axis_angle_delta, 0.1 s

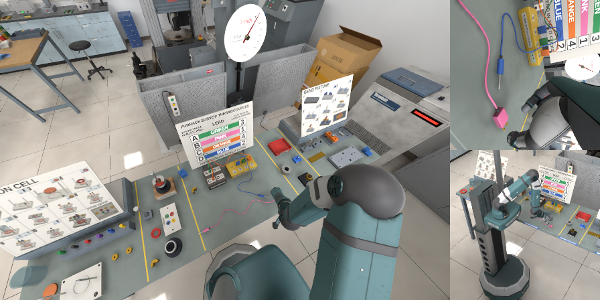R 350 346 54, 58 0 -81, 0 100 0, 25, tips 15 19 124, 15 74 125, 6 44 74. Base. Head 65 55. Camera -30 238 848, 24 52 -82, 91 -42 0

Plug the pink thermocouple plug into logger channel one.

position: -0.3 0.2 -2.3; rotation: 0.00 0.91 -0.42 0.9; gripper: 2.5; thumb: 0.0 0.0 0.0; index: 0.0 -0.1 0.0; middle: 0.0 0.0 -0.1
base: 0.0 0.0 0.0
